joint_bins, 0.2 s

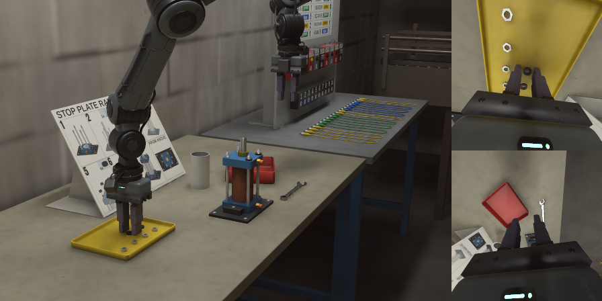R joints 52 67 -86 121 -69 -28 48, 303 -312 255, 0 0 -100, -100 0 0, 30. L joints 55 19 -122 42 -37 4 35, 465 276 20, 0 0 -100, 100 0 0, 25. Torso joints 712. Base. Camera -311 1336 564, 43 -86 -26, -89 -45 1

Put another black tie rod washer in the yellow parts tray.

128 129 128 128 128 128 128 81 138 142 133 161 121 112 135 68 128 128 128 128
